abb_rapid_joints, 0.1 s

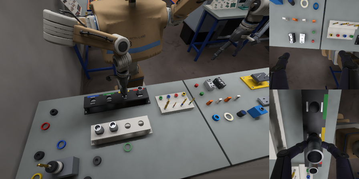R joints 120 13 -114 122 -61 16 24, 301 -137 149, -2 -1 -100, -99 13 2, 31, tips 0 -24 146, 0 24 146. L joints 137 -11 107 90 84 45 -75, 368 422 333, 0 0 -100, 0 -100 0, 126, tips 0 75 146, 0 -74 147. Torso joints 546. Base. Camera 723 -219 738, -56 20 -81, 31 95 2
T_ROB_R: MoveAbsJ [119.6,13.3,-114.5,121.9,-60.9,16.3,23.9], vmax, fine, tool0;
T_ROB_R: g_MoveTo 31.2;
T_ROB_R: Set_thumb [0.0,-23.8,145.6];
T_ROB_R: Set_index [0.0,24.0,146.1];
T_ROB_L: MoveAbsJ [137.2,-10.6,107.1,90.2,83.7,45.4,-75.0], vmax, fine, tool0;
T_ROB_L: g_MoveTo 126.1;
T_ROB_L: Set_thumb [0.0,74.5,146.0];
T_ROB_L: Set_index [0.0,-74.1,146.5];
Set_torso [546.2];
Set_base [0.0,0.0,0.0];

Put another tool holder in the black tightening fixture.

T_ROB_R: MoveAbsJ [115.9,12.3,-116.3,121.2,-60.2,11.9,23.5], vmax, fine, tool0;
T_ROB_R: g_MoveTo 16.4;
T_ROB_R: Set_thumb [0.0,3.0,133.9];
T_ROB_R: Set_index [0.0,-15.2,126.8];
T_ROB_L: MoveAbsJ [137.2,-10.6,107.1,90.3,83.7,45.3,-75.1], vmax, fine, tool0;
Set_base [0.1,0.0,0.0];
